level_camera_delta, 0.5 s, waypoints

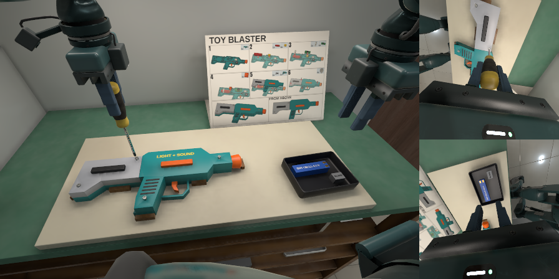R 279 238 317, 0 100 0, 13 0 -99, 30. L -190 227 348, 0 100 1, -10 -1 100, 29. Base. Head -19 43. Camera 460, 0 68 73, 100 0 0

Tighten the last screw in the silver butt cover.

L501511500499535500472 B500500500
